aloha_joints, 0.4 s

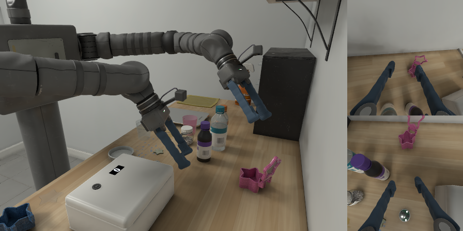R joints 92 14 -101 90 -138 73 41, 637 64 53, 50 21 -84, 41 -91 2, 57. L joints 93 40 -93 77 -117 55 21, 790 208 161, 66 -26 -70, -21 -96 17, 60. Camera 920 -419 385, -51 78 -35, 84 55 0
[1.631, 0.692, -1.615, 1.344, -2.041, 0.956, 0.360, 0.49, 1.601, 0.241, -1.760, 1.573, -2.408, 1.269, 0.718, 0.46]

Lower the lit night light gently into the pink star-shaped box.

[1.712, 0.746, -1.691, 1.435, -2.112, 1.056, 0.276, 0.57, 1.669, 0.260, -1.762, 1.660, -2.131, 1.458, 0.511, 0.46]
